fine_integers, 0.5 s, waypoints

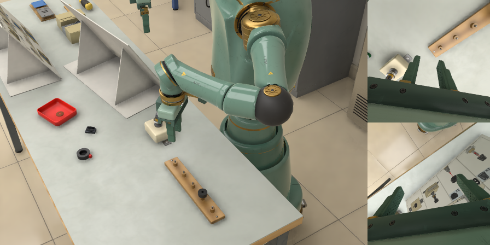R 361 -177 189, 0 0 -100, 0 100 0, 110. L 336 340 109, 0 -1 -100, 49 87 -1, 36. Base. Camera 450 1377 1032, -10 -75 -65, -99 16 -3
36085,-17705,18942,3,-31399,-12,11000,33619,34009,10937,7906,30335,-149,3593,0,0,0

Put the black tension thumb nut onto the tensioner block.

36078,-17705,18947,2,-31407,5,11000,29169,50377,6991,11238,29278,8,3592,-9,3,2
